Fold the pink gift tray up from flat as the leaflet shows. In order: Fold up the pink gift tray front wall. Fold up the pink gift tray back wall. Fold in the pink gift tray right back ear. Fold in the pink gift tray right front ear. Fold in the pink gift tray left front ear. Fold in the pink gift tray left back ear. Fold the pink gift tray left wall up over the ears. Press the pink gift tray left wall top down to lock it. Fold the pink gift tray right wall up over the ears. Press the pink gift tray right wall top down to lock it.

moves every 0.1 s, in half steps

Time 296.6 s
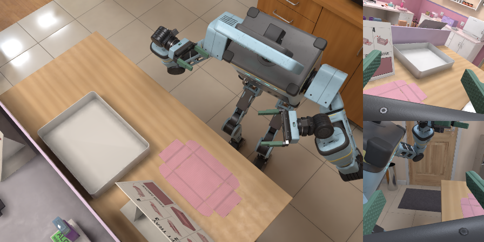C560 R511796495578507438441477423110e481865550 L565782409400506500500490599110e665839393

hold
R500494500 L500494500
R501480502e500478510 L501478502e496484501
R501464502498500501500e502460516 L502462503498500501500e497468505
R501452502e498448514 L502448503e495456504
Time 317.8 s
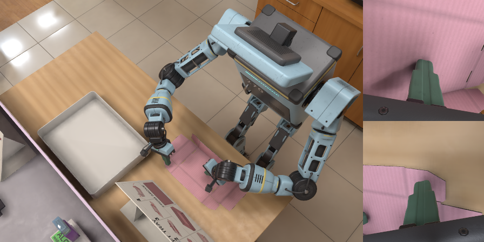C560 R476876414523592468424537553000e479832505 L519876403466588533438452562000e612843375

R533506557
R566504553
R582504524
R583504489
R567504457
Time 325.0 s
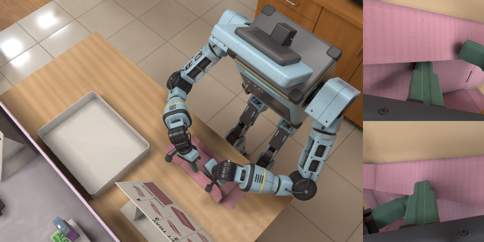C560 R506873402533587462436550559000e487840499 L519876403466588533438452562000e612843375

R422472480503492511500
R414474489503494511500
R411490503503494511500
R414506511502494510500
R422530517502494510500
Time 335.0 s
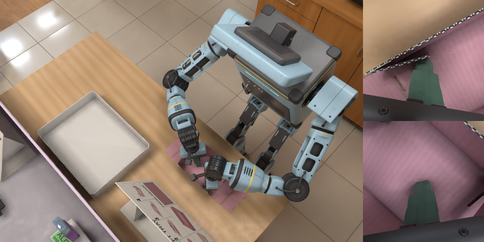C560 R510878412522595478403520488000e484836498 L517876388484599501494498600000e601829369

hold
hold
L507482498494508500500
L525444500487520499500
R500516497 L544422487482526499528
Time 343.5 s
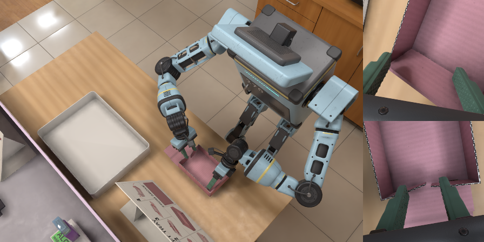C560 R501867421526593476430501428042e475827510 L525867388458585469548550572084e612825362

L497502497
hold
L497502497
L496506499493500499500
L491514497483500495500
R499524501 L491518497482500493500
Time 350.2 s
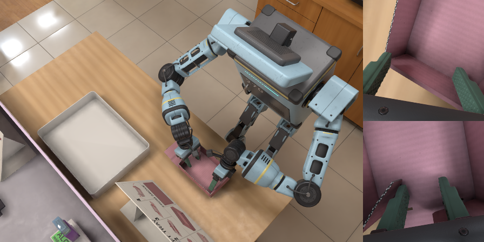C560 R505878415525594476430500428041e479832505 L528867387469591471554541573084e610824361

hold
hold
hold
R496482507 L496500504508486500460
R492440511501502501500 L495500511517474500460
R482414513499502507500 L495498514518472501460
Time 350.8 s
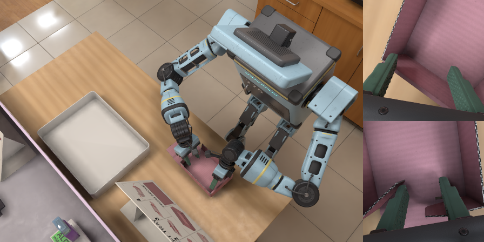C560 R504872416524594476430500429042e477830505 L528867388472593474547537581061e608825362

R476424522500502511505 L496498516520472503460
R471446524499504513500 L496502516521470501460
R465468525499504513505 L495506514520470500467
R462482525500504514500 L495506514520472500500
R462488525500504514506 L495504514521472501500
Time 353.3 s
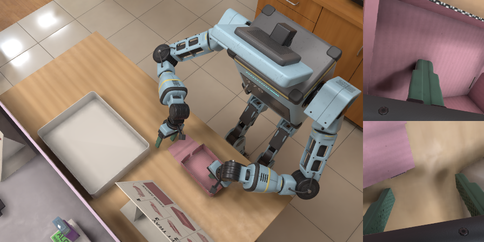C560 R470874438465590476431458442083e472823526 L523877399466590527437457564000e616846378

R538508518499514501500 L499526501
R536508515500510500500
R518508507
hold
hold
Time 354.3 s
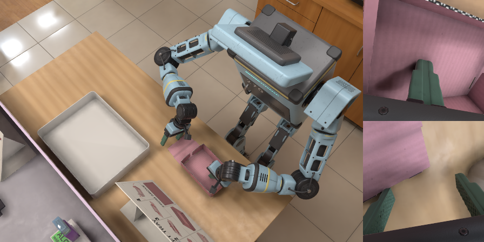C560 R476874440462590479428457446084e473826525 L523877399467590527436457564000e616846378

R506496491
R506488491
R506478491
R508472489
R512470484
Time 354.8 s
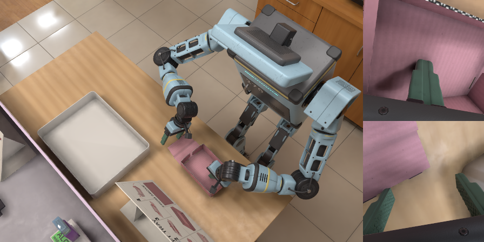C560 R477869439462590479428457446084e472825523 L523877399467590527436457564000e616846378

R517472480
R517474480
R508484500
R498500523
R492520537
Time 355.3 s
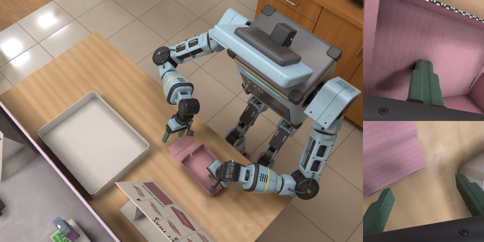C560 R479864440462590478427457447084e471823523 L523877399467590528436457564000e616846378

R492538537
R500546523
R507540507
R508524494497500497500
R510508487493500493500
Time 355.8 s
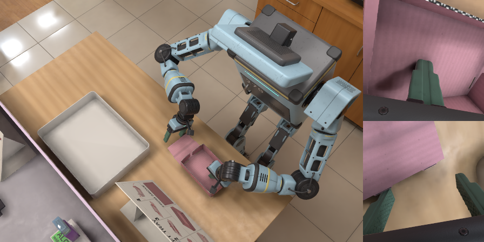C560 R480873444464590477427457448084e473826529 L523877399467590527436457564000e616846378

R508490489486500486500
R508476489478500479500
R512464484476500476500
R519456477474500478500
R528452466476500479500
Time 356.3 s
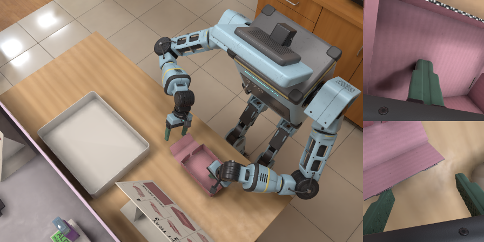C560 R483864441480589459419461456084e473823537 L523877399467590527436457564000e616846378

R537450453481500482500
R549454438
R557464430501500501500
R561484426511500511500
R560506427516502515500
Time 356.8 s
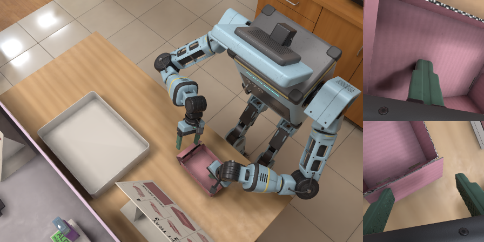C560 R499855423481589458419461456084e473827516 L523877399467590527436457564000e616846378

R547532440511502511500
R533552457
R521554470500500503500
R511544477497500509500
R497534489497502514500
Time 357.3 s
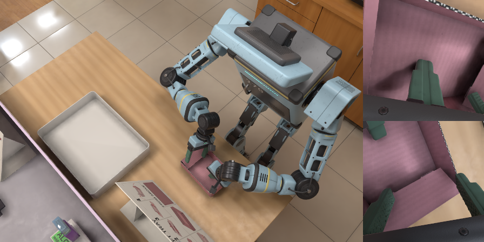C560 R506867413473588461422456455084e480832500 L523877399467590527436457564000e616846378

R484526502499502518500
R487514504499500513500
hold
R497502500
hold
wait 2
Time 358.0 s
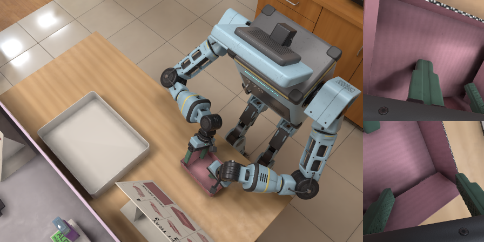C560 R505869414466585460425450456084e481833500 L523877399467590527436457564000e616846378

R496502499
R493502499
hold
hold
hold
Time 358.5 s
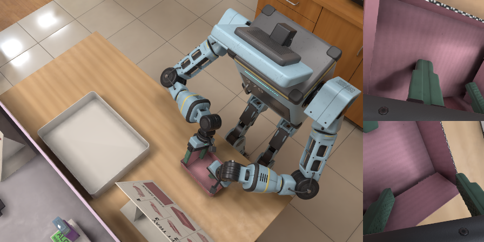C560 R504869414466585460425450456084e481833500 L523877399467590527436457564000e616846378

R498512493504502510500e500490477
R500520489507502521500e499480460
R497516494507500518500e498480467
R490508504507500510500e491480486
R485502513509500506500e487480496
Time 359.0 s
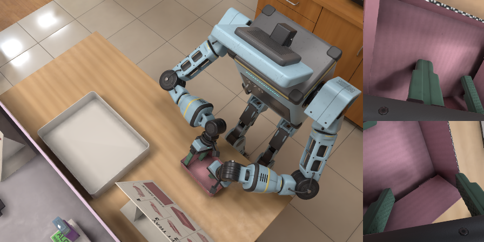C560 R504871414456583465431444454084e480829494 L523877399467590528436457564000e616846378

R479500522509500506500e485478504
R478500523e482478510
R478498520e482478513
Re486482506
R493502504504500499500
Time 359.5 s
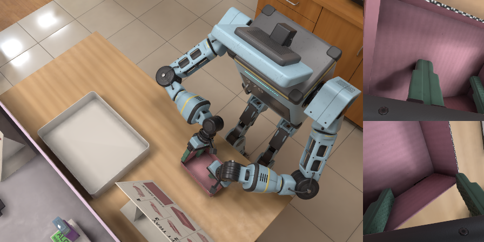C560 R500871417454582466432443453084e476824496 L523877399467590528436457564000e616846378

R496508504510500493500
R497514506517500486500e497490497
R499524507518500484500e497494497
R497532509515502484500
R497534509 L499526501500500497500
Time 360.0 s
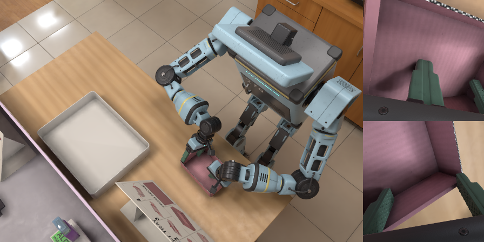C560 R501871418461588473428453449086e476822494 L523877399466590527437457564000e616846378

hold
R497522506508500491500
R501508501507500487500
R510496498500500483500
R515486493494500483500
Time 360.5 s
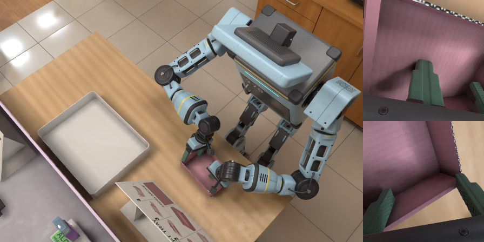C560 R502870418466590472426456450084e475822495 L523877399467590528436457564000e616846378

R513488493496500487500
hold
hold
hold
R499480499496514493516 L501506501496500499500
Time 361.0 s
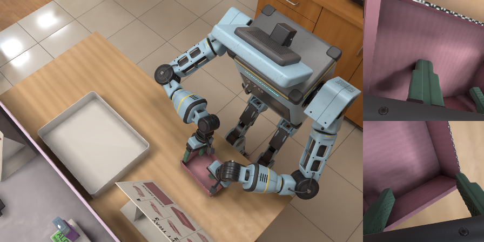C560 R503868417469591471423459451084e475822496 L523877399467590527436457564000e616846378

R499456501491526486500 L503480500492500500500
R502430510490530485500 L511444497490500502500
R506416523491530486500 L521416493492500503540
R509418539491530486500e476454513 L534412488493500502540
R511432558491530486500e465436527 L546418484493500502540
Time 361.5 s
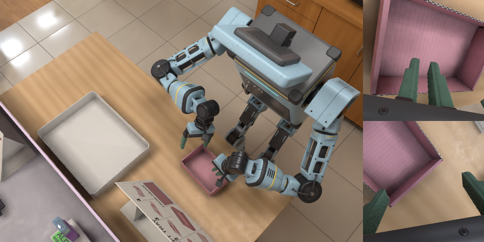C560 R504848423474592470408467480100e472816497 L529858397465592520436461567021e616841373

R514456575493530485500e470456546 L560430478493500502540
R518480587491530483500e475472560 L573442476494500500540
R517498583491530483500e483488564 L582452473494500500540e569458455
R515510568493528485500e492506557 L583464472493502502540e583452458
R509510537496518490500 L576476473493502502529e580464475
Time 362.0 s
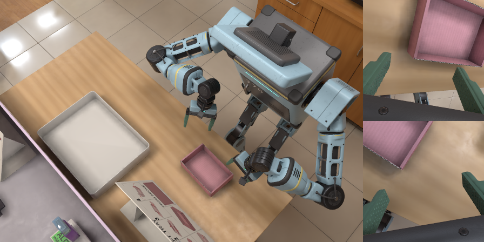C560 R509844443479593468402480508100e466810512 L550844390463592514437465569093e632832363

R503506511 L565486479494500500500
L538494487496500499500
R500502500
L500502500
hold
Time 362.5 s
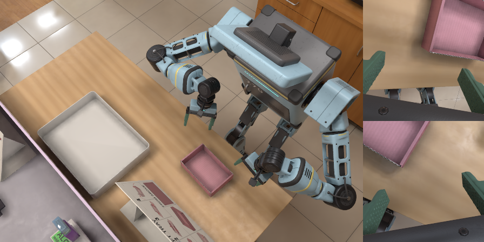C560 R509844444479593469402481509100e466810514 L557843388464593511437467570100e641829361

hold
hold
R501500501
R503500500 L503500500
R503500500
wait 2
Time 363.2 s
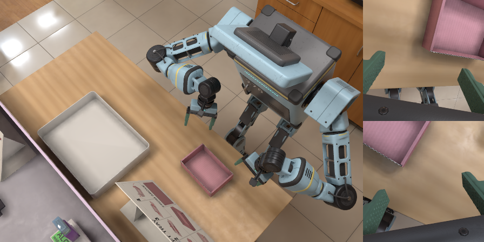C560 R509844444479593469402481509100e466810513 L557843388464593511437467570100e642829361

hold
hold
hold
hold
hold
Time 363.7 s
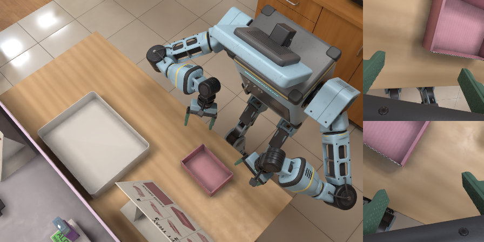C560 R509844444479593469402481509100e466810513 L557843388464593511437467570100e642829361

done
